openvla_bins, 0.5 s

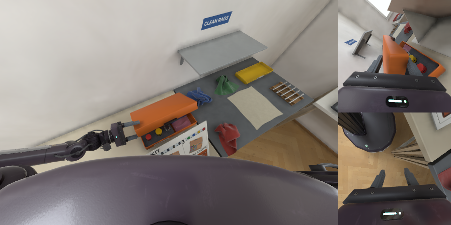R 337 380 632, -15 30 94, 2 -95 31, 55. L -158 85 587, 91 -22 35, 5 90 43, 67. Base. Head 0 60. Camera 728, 0 -50 -87

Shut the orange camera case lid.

128 128 128 128 128 128 127 136 155 143 158 104 149 155 128 128 128 128 128
